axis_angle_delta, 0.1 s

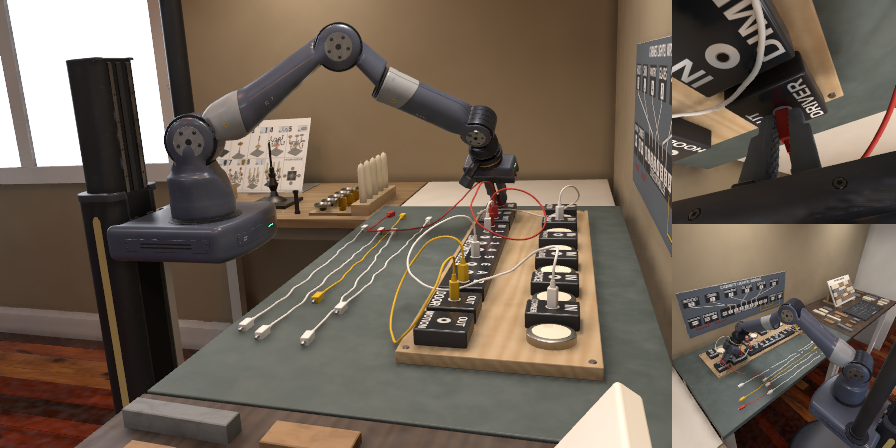R 669 310 884, 12 58 -81, -98 21 0, 12. Base. Camera 815 -1194 1187, -34 91 -22, 94 33 -7

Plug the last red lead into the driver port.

position: 0.1 0.0 0.0; rotation: -0.77 0.64 0.01 0.1; gripper: 2.2
base: 0.0 0.0 0.0
